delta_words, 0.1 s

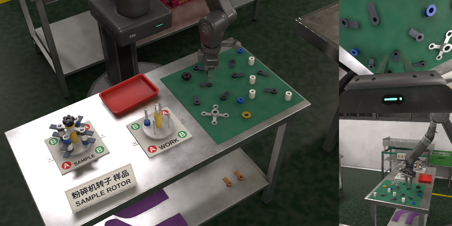R 114 1042 1153, 0 100 0, 0 0 -100, 37. Base. Camera 1802, -2 73 68, 100 3 0

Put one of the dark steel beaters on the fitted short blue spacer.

R down 2 B500500500
